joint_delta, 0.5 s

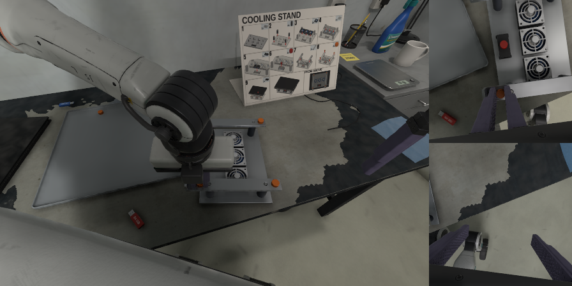R joints -26 132 28 116 -57 71 -140, 392 -295 168, 0 0 -100, 0 -100 0, 128. L joints 109 30 -106 133 -90 78 -63, 320 101 82, 14 4 -99, 25 -97 0, 16. Torso joints 206. Base. Head 15 52. Camera 143 19 469, 60 16 -78, 25 -97 0

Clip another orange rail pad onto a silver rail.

R500500500501500500500500 L508504508500514506495516 B500500500 E500500
